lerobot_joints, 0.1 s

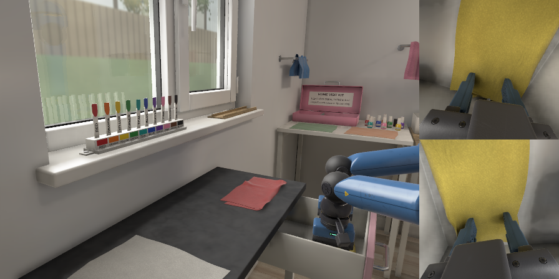R joints -19 -11 90 0 -79 -80, 337 -127 665, 0 0 -100, 99 15 0, 50. L joints -37 -6 85 0 -79 -44, 322 32 665, 0 0 -100, -99 -15 0, 50. Torso joints 686. Base. Camera 260 770 1163, 48 -84 -23, -87 -50 0
{"right_j1.pos": -19.0, "right_j2.pos": -10.8, "right_j3.pos": 89.6, "right_j4.pos": 0.0, "right_j5.pos": -78.8, "right_j6.pos": -79.6, "right_grip.pos": 53, "left_j1.pos": -37.4, "left_j2.pos": -5.7, "left_j3.pos": 84.8, "left_j4.pos": -0.2, "left_j5.pos": -79.2, "left_j6.pos": -43.7, "left_grip.pos": 53, "t1.pos": 685.7, "forward.pos": 0.0, "left.pos": 0.0, "turn_left.pos": 0.0}

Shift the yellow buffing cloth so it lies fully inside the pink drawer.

{"right_j1.pos": -18.3, "right_j2.pos": -10.7, "right_j3.pos": 89.1, "right_j4.pos": 0.5, "right_j5.pos": -79.0, "right_j6.pos": -79.0, "right_grip.pos": 53, "left_j1.pos": -37.1, "left_j2.pos": -5.0, "left_j3.pos": 83.6, "left_j4.pos": 0.0, "left_j5.pos": -78.9, "left_j6.pos": -45.5, "left_grip.pos": 53, "t1.pos": 685.3, "forward.pos": 0.0, "left.pos": -0.1, "turn_left.pos": 0.0}
